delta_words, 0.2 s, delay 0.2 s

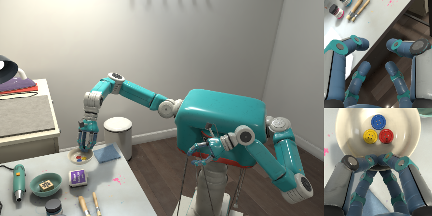R -295 687 1015, -9 86 -50, -59 35 73, 5, tips 0 -9 123, 8 0 124, 0 9 124, -9 0 124. L 152 630 906, -87 50 -3, -12 -16 98, 36, tips 0 24 123, 25 0 123, 0 -25 123, -25 0 123. Camera 807, 2 42 91, 100 -5 0

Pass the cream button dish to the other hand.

R right 87 down 3 near 29 ccw 17 close 5t500509495i487500492m499486492r514500492 L left 71 down 13 near 6 tipaway 11 ccw 5 tipright 10 close 1t500500500i500500500m500500500r500500500
